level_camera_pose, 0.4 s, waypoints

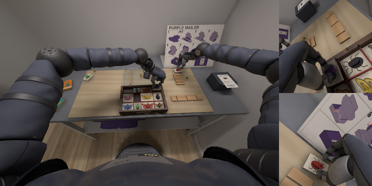R 311 469 585, 0 100 0, -16 0 99, 14, tips 15 26 124, 15 67 125, 6 43 74, -10 41 66, -22 39 60. L 111 446 382, 1 100 0, -100 1 -8, 2, tips 15 -34 124, 16 -56 125, 6 -45 63, -10 -43 56, -22 -42 51. Base. Camera 525, 0 81 58, 100 0 0
R578617396500600500484500599014t500500500i500500500m500500500r500500500l500500500 L528612346501600500400501492002t500500500i500500500m500500500r500500500l500500500 B500500500

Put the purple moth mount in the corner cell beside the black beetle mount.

Ri500499500r500500499 L528614346502600501401502490000t501489496i502511496l501501500
